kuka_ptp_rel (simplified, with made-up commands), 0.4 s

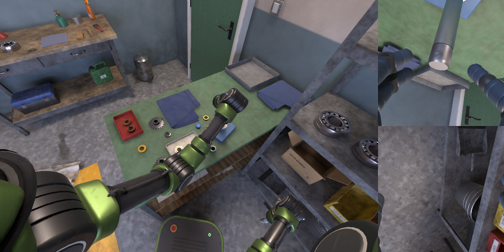R joints 41 -20 105 0 -100 0, 288 -399 722, 32 -27 -91, 68 -60 42, 126, tips 0 -75 146, 12 74 147, -12 74 147. L joints -34 35 82 -40 -92 -69, 692 -105 1034, 53 -32 -79, 33 93 -16, 61, tips 0 39 146, 12 -39 147, -12 -38 147. Torso joints 646. Base. Camera 105 9 1642, 58 9 -81, 15 -99 0

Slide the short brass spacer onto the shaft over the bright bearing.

R: PTP_REL {A1 -0.08, A2 -0.01, A3 0.03, A4 0.00, A5 -0.02, A6 0.08}
L: PTP_REL {A1 6.88, A2 2.74, A3 -2.66, A4 3.39, A5 2.96, A6 -6.56}
L: GRIP(60.3)
